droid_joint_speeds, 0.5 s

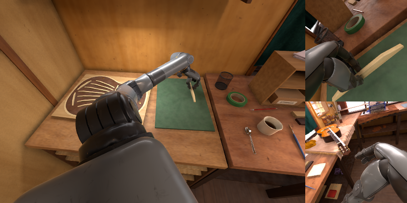R joints -40 60 64 118 -85 63 -129, 418 -426 1244, 47 60 -65, 77 -64 -3, 96, tips 17 -13 122, 29 106 123, 6 107 125, -18 107 121. L joints 17 53 2 77 76 -68 -41, 596 493 933, 5 -2 -100, -85 52 -5, 5, tips 17 -36 124, 25 -58 124, 6 -57 125, -13 -40 59. Torso joints 724. Base. Head 62 48. Camera 88 69 1477, 31 59 -75, 89 -46 0

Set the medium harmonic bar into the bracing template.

[0.00, 0.01, -0.01, -0.01, 0.00, -0.01, 0.00, 0.00, 0.000, 0.000, 0.000, 0.000, 0.000, 0.000, 0.000, 0.000, 0.000, 0.000, 0.000, 0.000, -0.77, 0.14, 0.61, 0.43, 0.30, -0.14, -0.23, 1.00, 0.000, 0.000, 0.000, 0.000, 0.000, 0.000, 0.000, 0.000, 0.000, 0.000, -0.002, -0.003, 0.000, 0.000, 0.000, 0.000, 0.00, 0.00]
